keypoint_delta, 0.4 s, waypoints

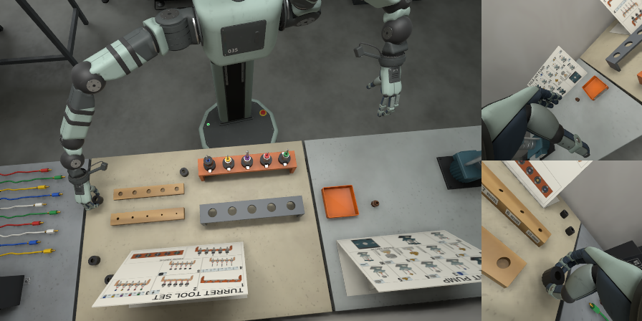R -560 1041 216, 0 100 0, -4 0 -100, 27, tips 12 20 104, 20 60 105, 5 59 105, -8 34 50. L 412 732 461, 0 100 0, -23 0 97, 81, tips 13 10 103, 18 -89 104, 3 -89 105, -11 -90 102. Base. Camera 1087, 0 94 34, 100 0 0

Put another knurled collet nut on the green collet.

R522441528501499486499499516t501512497i499493499m500494499r500501497 L501500501499500500499500500 B500500500
